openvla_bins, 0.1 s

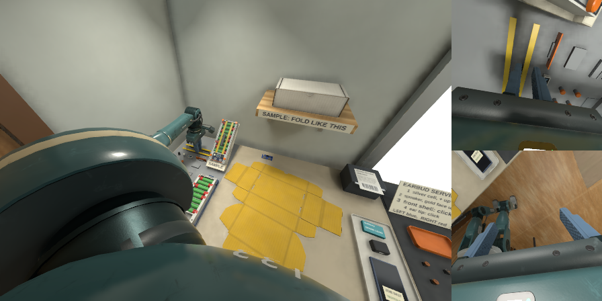R 455 290 -10, 0 75 66, 68 48 -55, 110. L -149 -9 825, 0 75 66, -38 61 -69, 19. Base. Head 47 41. Camera 577, 0 -75 -66

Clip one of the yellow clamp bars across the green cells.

128 128 128 128 128 128 255 129 130 129 128 128 128 44 128 128 128 128 128
